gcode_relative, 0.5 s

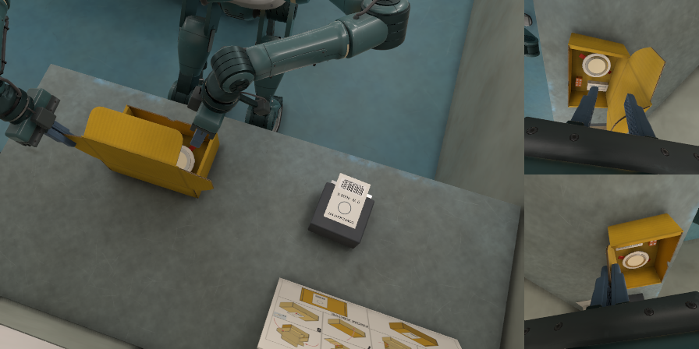R 591 -157 173, -1 46 -89, -100 -1 0, 2. L 513 128 237, 24 -31 -92, 97 4 24, 40. Base. Camera 838 361 1080, -31 -10 -95, -30 95 0

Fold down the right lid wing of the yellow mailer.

T1 G91 G1 X0.0 Y0.0 Z0.0 A0.0 B0.0 C0.0 S0.0
T2 G91 G1 X74.0 Y52.6 Z-10.7 A-7.7 B11.6 C-3.4 S40.0
